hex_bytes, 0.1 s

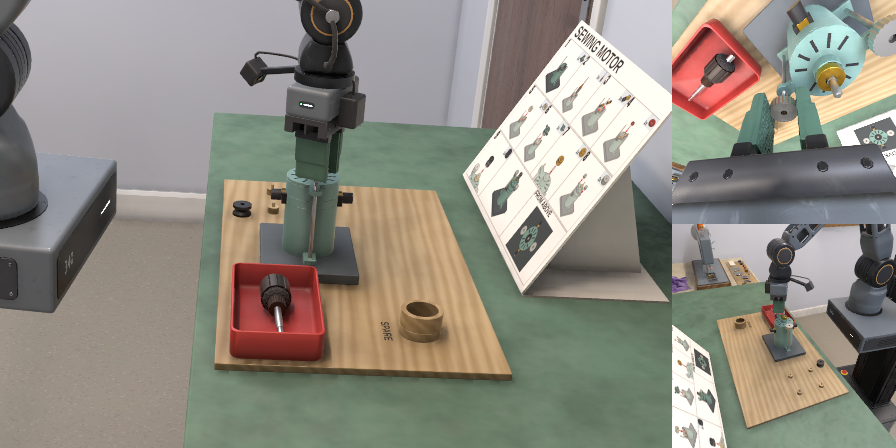R 17 454 1255, 1 100 0, 37 0 93, 25. Base. Camera 1409, 3 39 92, 100 -8 0

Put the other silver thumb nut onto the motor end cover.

7FF801821800800800D29800800800
